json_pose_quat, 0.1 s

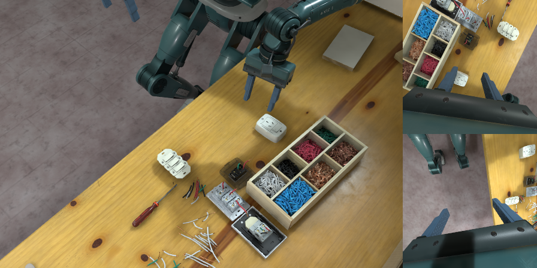R 409 77 1052, -12 15 -98, -2 99 15, 100. L 320 473 935, 31 7 -95, 20 -98 0, 56. Camera 946 862 1835, -41 -39 -82, -68 73 0
{"right": {"position": [0.409, 0.077, 1.052], "rotation": [0.060, 0.013, -0.995, -0.077], "gripper": 0.100}, "left": {"position": [0.320, 0.473, 0.935], "rotation": [0.017, -0.982, -0.100, -0.162], "gripper": 0.056}}

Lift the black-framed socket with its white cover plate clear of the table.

{"right": {"position": [0.409, 0.082, 1.050], "rotation": [0.089, 0.017, -0.990, -0.108]}, "left": {"position": [0.340, 0.492, 0.921], "rotation": [0.017, -0.963, -0.152, -0.221]}}
